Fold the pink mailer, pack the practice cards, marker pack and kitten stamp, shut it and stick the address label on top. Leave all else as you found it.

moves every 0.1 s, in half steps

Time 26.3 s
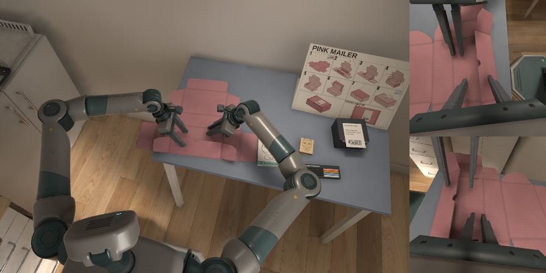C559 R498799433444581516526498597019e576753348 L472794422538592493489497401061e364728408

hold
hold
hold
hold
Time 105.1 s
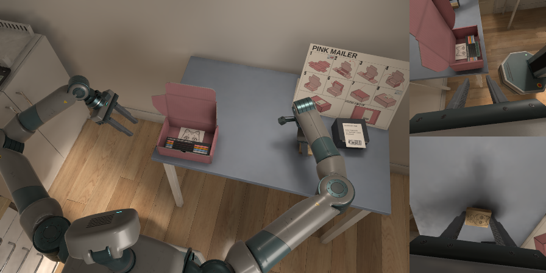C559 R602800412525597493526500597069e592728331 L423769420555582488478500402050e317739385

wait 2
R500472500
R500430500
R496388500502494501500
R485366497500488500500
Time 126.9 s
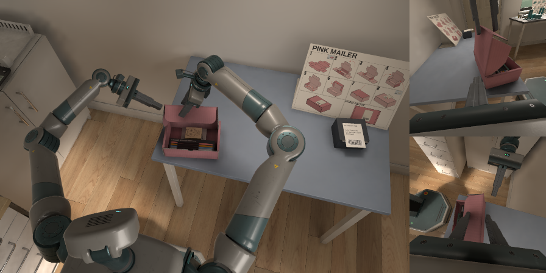C559 R473752428458591505512500599046e556705361 L449776450584550479476500403000e341758398

R500562429516492498500 L597576493501502503500
R500564441527496498500 L605568482
R498550458524498499500 L604558464
R499530476 L599550454
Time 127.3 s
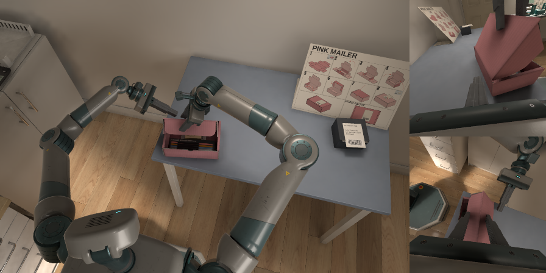C559 R473761418459590513508489599047e566708355 L465788448583551478475500403000e351764401

L570532462501500498500
hold
hold
L503500495500500500500
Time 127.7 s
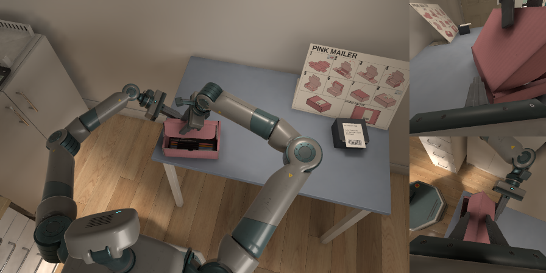C559 R472762417459590516508487599047e567708354 L474793444584550478475500403000e355767401

hold
hold
R502514494513500499496
R502524489524500496500
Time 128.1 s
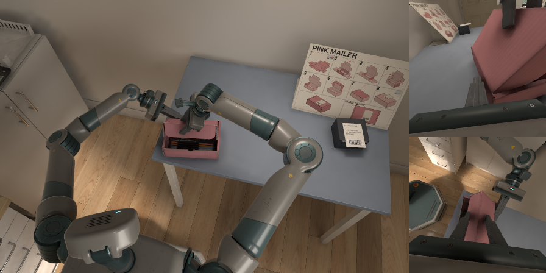C559 R472763417459589518508484598044e567708354 L474793444584550478475500403000e355767401

R501532484534500496500
R502536482538498496497e536506471
R501542479543498496500
R500548478544498498497
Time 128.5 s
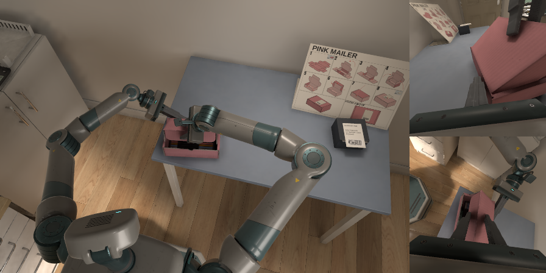C559 R472769414461584537507462592040e573709349 L474793444584550478475500403000e355767401

R498546477
R500542478512500500514
R500530478490500501500
R498518477475500503500
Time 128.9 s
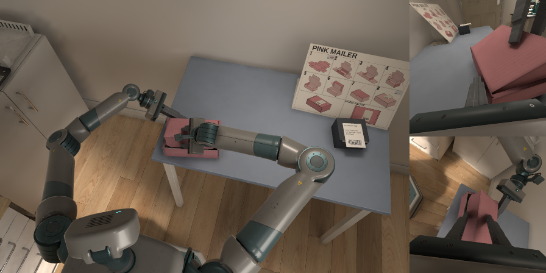C559 R472775411461582543507456590055e576712347 L474793444584550478475500403000e355767401

R497512475465500503500
R498508473462500504503
R497516475467500503500e486504515
R498526477475500503500
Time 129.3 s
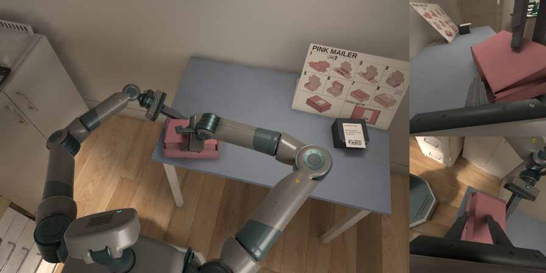C559 R472777408460587527508474596058e574712349 L474793444584550478475500403000e355767401

R497534482
R499536487493500500500
R499536490
R499534494
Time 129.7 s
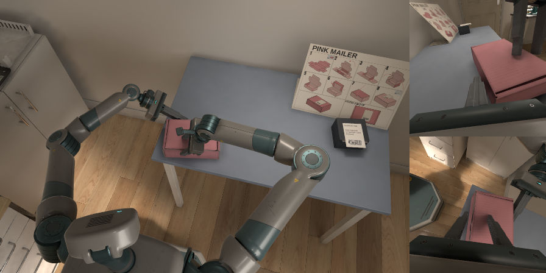C559 R472782406459588523508478597058e574715350 L474793444584550478475500403000e355767401

R499524497
hold
hold
hold
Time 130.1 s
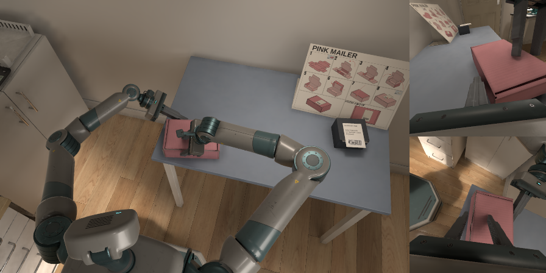C559 R472783406459588525508476597058e574716350 L474793443584550478475500403000e355767401

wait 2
R499524497
R499526497
R499530497
R499534497
